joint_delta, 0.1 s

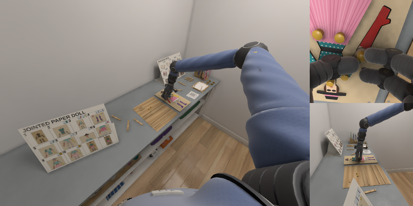R joints 97 40 -120 84 -55 6 10, 906 -323 21, 14 9 -99, -57 82 -1, 2, tips 0 -14 159, 15 13 161, -15 8 159. Torso joints 709. Base. Camera 138 -25 725, 70 -16 -69, -22 -97 0

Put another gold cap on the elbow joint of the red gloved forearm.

R498499500499501499500498t500502499i500496498m500501500 B500500500
